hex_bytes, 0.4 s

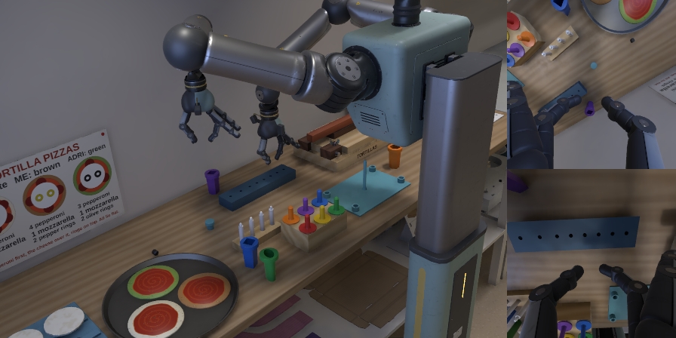R 1 822 1617, 1 100 1, 72 -1 69, 23, tips 0 -21 145, 23 101 131, 0 19 147, -23 101 131. L -196 638 1416, -1 100 0, -100 -1 -2, 30, tips 0 24 145, 23 -101 131, 0 -23 146, -23 -102 129. Base. Camera 949, -4 47 88, 100 8 0

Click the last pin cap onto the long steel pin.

8017EC801800800800D0F800800800800800800800800800800800800814812806800800800C378008008008008008008008008008008008007F6B417FF
